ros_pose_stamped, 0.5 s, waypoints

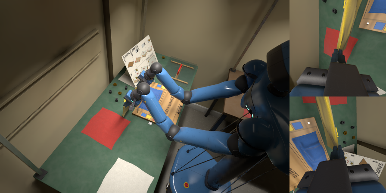R 707 -85 190, 46 0 -89, 89 0 46, 3. L 706 112 189, 46 1 -89, -89 0 -46, 3. Base. Camera 392 721 1069, 20 -62 -75, -91 -41 9
right_pose: {position: {x: 0.7075, y: -0.0854, z: 0.1902}, orientation: {x: 0.686, y: 0.687, z: 0.168, w: 0.169}}
right_gripper: {position: 0.0028}
left_pose: {position: {x: 0.7059, y: 0.1124, z: 0.1891}, orientation: {x: -0.688, y: 0.685, z: -0.167, w: 0.171}}
left_gripper: {position: 0.0030}
base: {forward: 0.0000, left: 0.0000, turn_left: 0.000}

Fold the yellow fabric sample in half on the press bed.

right_pose: {position: {x: 0.7077, y: -0.0853, z: 0.1900}, orientation: {x: 0.686, y: 0.687, z: 0.168, w: 0.170}}
right_gripper: {position: 0.0051}
left_pose: {position: {x: 0.7062, y: 0.1127, z: 0.1889}, orientation: {x: -0.688, y: 0.685, z: -0.168, w: 0.171}}
left_gripper: {position: 0.0000}
base: {forward: -0.0045, left: -0.0224, turn_left: 0.000}
